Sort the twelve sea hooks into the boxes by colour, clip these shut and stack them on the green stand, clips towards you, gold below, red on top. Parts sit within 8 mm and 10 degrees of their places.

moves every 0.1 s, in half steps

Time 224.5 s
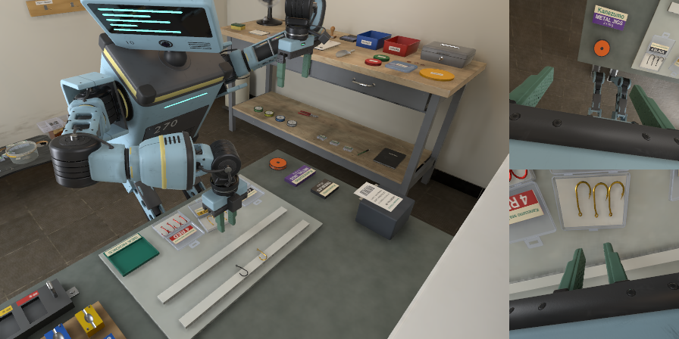C535 R484663415500600500570500571028e405601403 L528595508501600500430500428110e546576575

R597500428498498500500e581508530
R589500433498496498500e581510534
R566502449
R544498466
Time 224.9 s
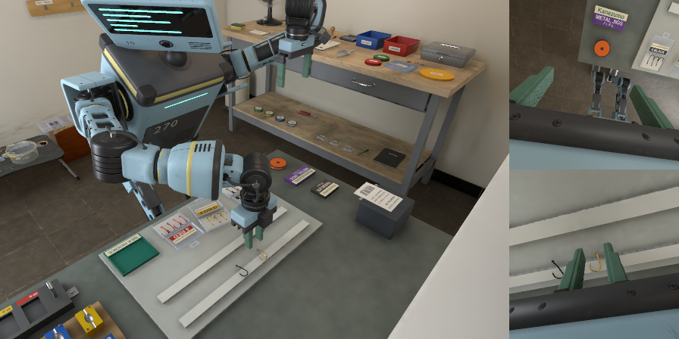C535 R501663403500600500569500572028e422603410 L528595508500600500430500428110e546576575

R521500484
hold
hold
hold
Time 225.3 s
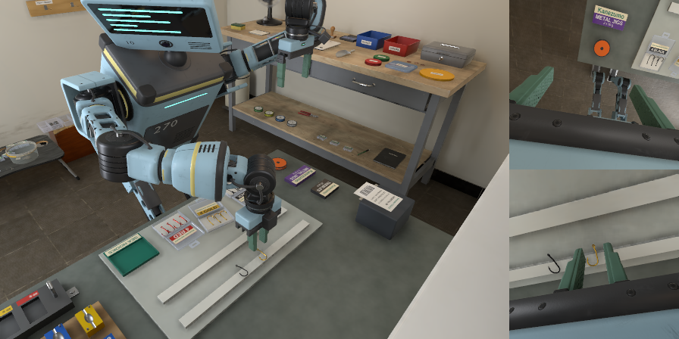C535 R503663402500600500569500573028e425603411 L528595508501600500430500428110e546576575

R500514498500500500486
R502526500
R502526500
R500518500
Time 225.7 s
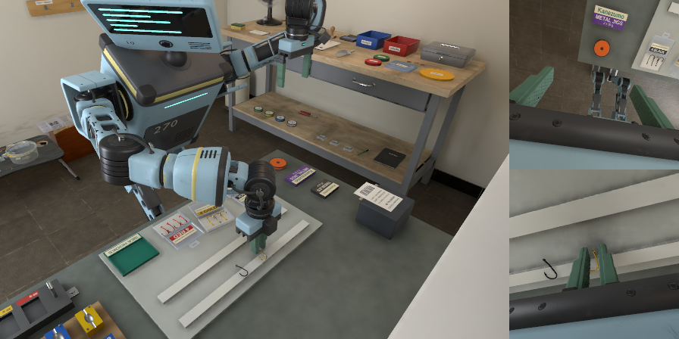C535 R503667402500600500569500573014e426606411 L528595508500600500430500428110e546576575

R498510500
R500504500500500500486
hold
R500502500
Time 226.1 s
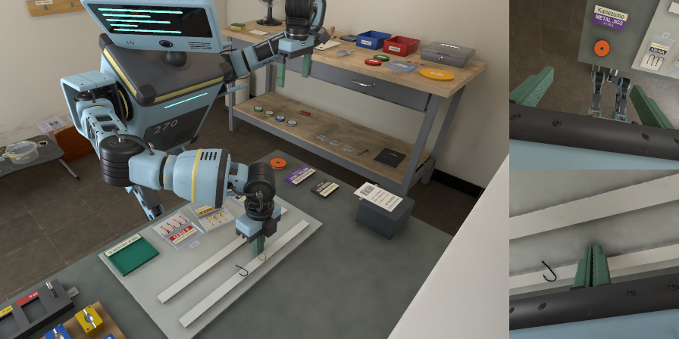C535 R503668402500600500569500573001e426606411 L528595508500600500430500428110e546576575

hold
R500498500
R498486500500502500500
R498472502500506500500
R491472507500526500500e488478495
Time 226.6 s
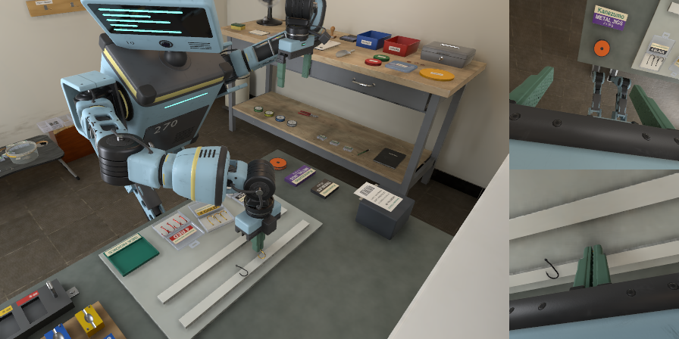C535 R502665402500600500570500571001e425605411 L528595508500600500430500428110e546576575

R481482512500550500500e479480490
R471492514502574500500e471488484
R463498519502592500500e462490481
R462500523502600502500e461490483
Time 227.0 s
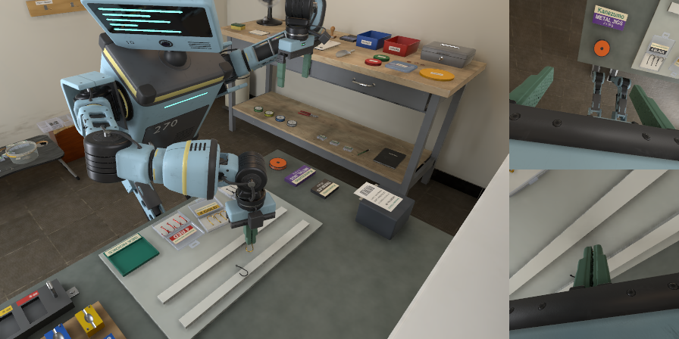C535 R497663405501600500596500527001e419602408 L528595508500600500430500428110e546576575

R460500523502602502500e465492485
R462498523500604500500e467488487
R460502523500604502500e463492487
R462500523502602502500e465492489
